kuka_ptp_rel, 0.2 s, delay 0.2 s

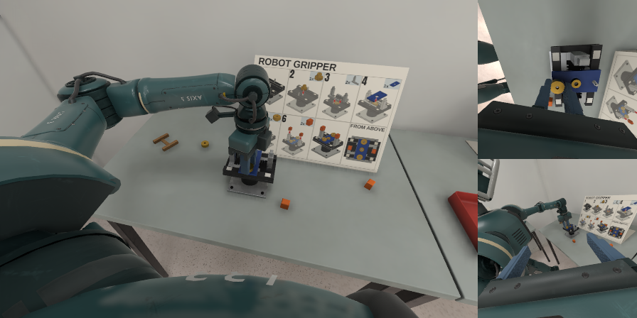R joints 1 54 48 119 -37 92 -32, 280 -302 363, 17 97 -19, 98 -18 -5, 110. L joints 74 53 -75 114 -97 96 153, 416 220 103, 0 0 -100, 100 7 0, 24. Torso joints 355. Base. Head 33 45. Camera 98 44 485, 60 38 -70, 54 -84 0

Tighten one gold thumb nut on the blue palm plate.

R: PTP_REL {A1 -0.01, A2 -0.02, A3 0.05, A4 0.01, A5 0.01, A6 0.03, A7 0.02}
L: PTP_REL {A1 0.36, A2 0.05, A3 -0.25, A4 0.07, A5 0.19, A6 -0.05, A7 -23.51}
L: GRIP(0.0)
